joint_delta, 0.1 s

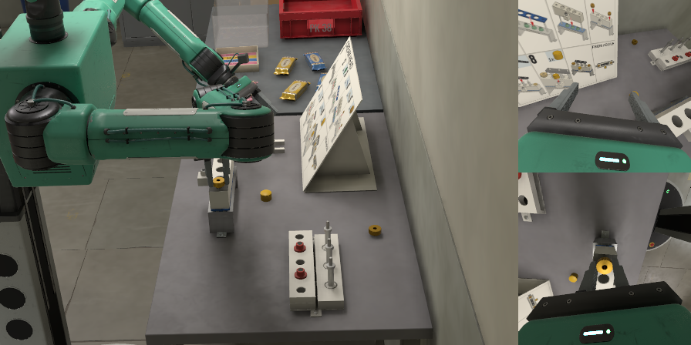R joints 91 6 -106 114 84 -75 5, 378 74 139, 0 0 -100, -97 -23 0, 28. L joints 37 91 -68 131 -150 17 47, 482 349 158, 69 -40 -60, -50 -86 1, 96. Torso joints 706. Base. Camera 558 -1699 1195, -4 86 -51, 100 2 -5

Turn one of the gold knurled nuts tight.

R489503511499496486777490 L501501501501503501498500 T499 B500500500
